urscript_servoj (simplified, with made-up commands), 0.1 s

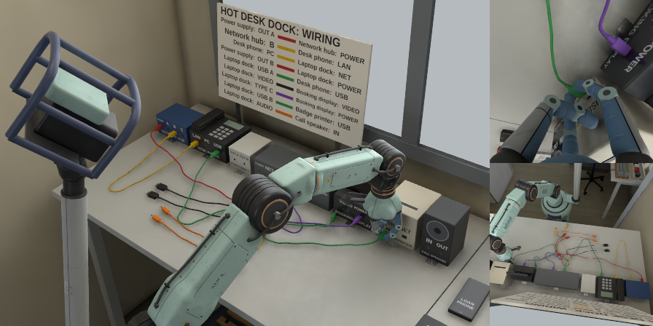R joints 17 33 56 5 75 -16, 617 -167 47, 6 0 -100, 100 -2 6, 22, tips 0 28 102, 13 6 147, -14 4 148. Torso joints 41. Base. Camera -501 -759 1179, 59 56 -58, 65 -76 -7
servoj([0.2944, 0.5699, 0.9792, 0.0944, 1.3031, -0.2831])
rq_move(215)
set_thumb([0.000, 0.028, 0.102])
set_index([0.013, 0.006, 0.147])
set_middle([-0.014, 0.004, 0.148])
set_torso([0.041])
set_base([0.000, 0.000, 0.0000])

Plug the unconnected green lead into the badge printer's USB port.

servoj([0.2891, 0.5771, 0.9621, 0.0813, 1.3165, -0.2919])
rq_move(243)
set_index([-0.008, 0.004, 0.137])
set_middle([0.008, 0.002, 0.138])
